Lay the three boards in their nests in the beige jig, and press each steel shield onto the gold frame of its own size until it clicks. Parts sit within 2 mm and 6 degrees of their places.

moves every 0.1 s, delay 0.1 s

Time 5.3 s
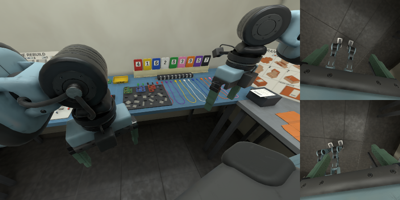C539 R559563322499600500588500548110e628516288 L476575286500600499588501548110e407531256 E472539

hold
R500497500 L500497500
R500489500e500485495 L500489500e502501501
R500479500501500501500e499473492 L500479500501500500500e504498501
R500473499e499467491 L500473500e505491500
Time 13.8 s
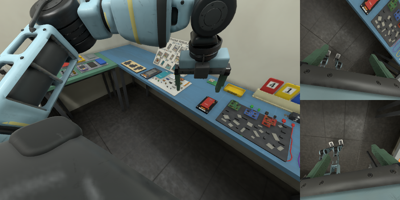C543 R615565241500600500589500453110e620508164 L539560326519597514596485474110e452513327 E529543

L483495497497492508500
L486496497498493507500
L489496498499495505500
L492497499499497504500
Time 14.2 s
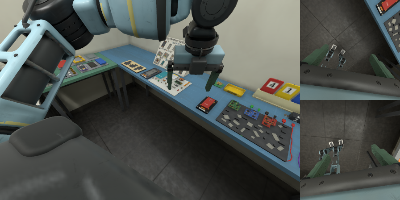C543 R615565241500600500589500453110e620508164 L531558324505599511599496487110e452511326 E529543

L494498499499498503500
hold
hold
hold
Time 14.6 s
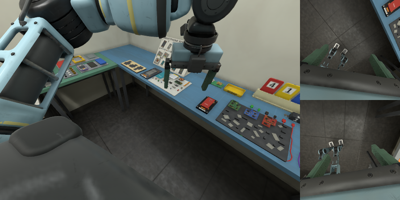C543 R615565241500600500589500453110e620508164 L528556324501599510600500491110e452510326 E529543

B501501498
B505502491
B510504482
B516506472
B521508463
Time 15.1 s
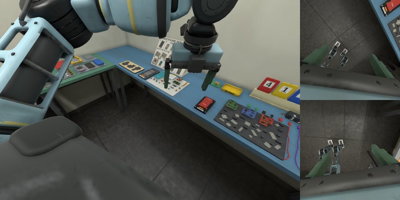C543 R615565241500600501588500453110e620508164 L528556324501599510600500491110e452510326 E529543

B526510454
B530511446
B534513439
B538514433
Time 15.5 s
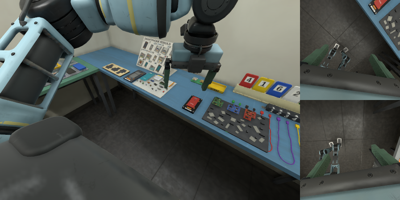C543 R615565241500600501588500453110e620508164 L529556324501599510600500491110e452510326 E529543

B541514428
B543515424
B545516421
B546516420
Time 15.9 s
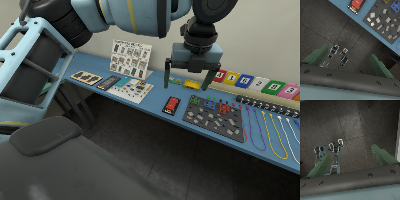C543 R615565241500600501588500453110e620508163 L528556324501599510600500491110e452510326 E529543

B546515419
B546515419
B545515420
B543515423
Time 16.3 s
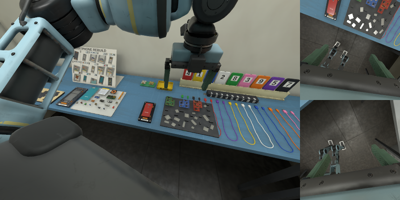C543 R615565241500600501588500453110e620508163 L528556324501599510600500491110e452510326 E529543

B541515428
B538514433
B534512439
B531511445
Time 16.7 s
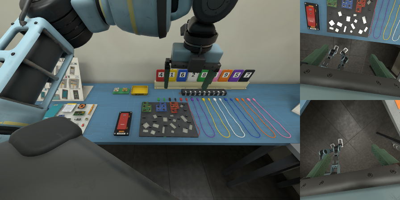C543 R615565241500600501589500453110e620508163 L528557324501599510600500491110e452510325 E529543

B526510453
B521508462
B516506471
B511505481
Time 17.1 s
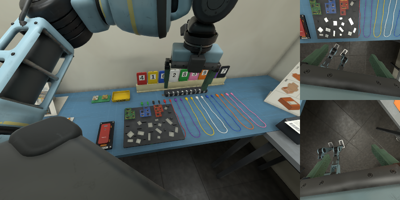C543 R615565241500600500589500453110e620508163 L528557324501600510600500491110e452510325 E529543

B505503490
hold
hold
hold
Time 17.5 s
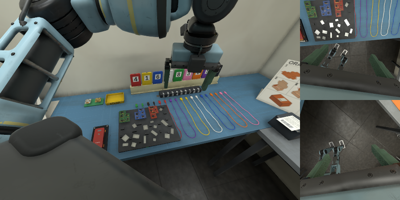C543 R615565241500600500589500453110e620508163 L528557324501599510600500491110e452510325 E529543

hold
hold
hold
hold
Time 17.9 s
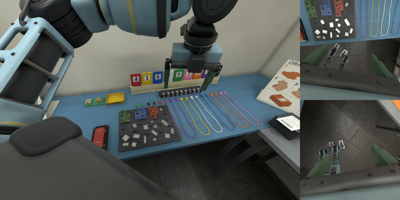C543 R615565241500600500589500453110e620508164 L528557324501599510600500491110e452510326 E529543

L499501500500500500464
L493508503499498500500
L485517507499497500500
L477526512499496500500
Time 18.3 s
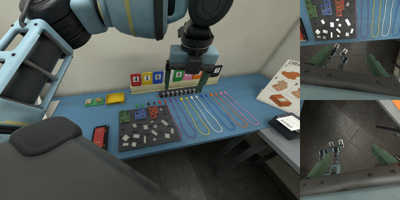C543 R615565241500600500589500453110e620508164 L526559325501600509600500492087e450511326 E529543

L471532515499496500500
L467537516498496500500
L466538516498496500500e465520506
L465539516499496500500e466518504
